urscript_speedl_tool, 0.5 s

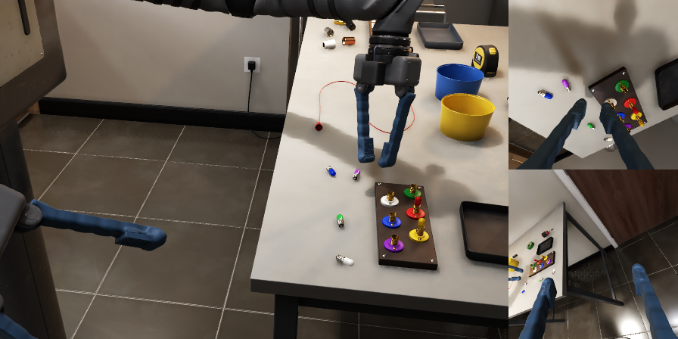R -108 375 370, 80 60 11, -19 42 -89, 124. L 205 482 820, -6 93 -35, 67 -22 -71, 24. Camera 547, 1 53 85, 100 -1 0

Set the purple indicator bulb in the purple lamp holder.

speedl(in_tool([0.000, 0.000, 0.000, 0.00, 0.00, 0.00]), a=5) # right
rq_move(0) # right
speedl(in_tool([0.034, -0.070, 0.021, -0.07, -0.26, -1.01]), a=5) # left
rq_move(207) # left
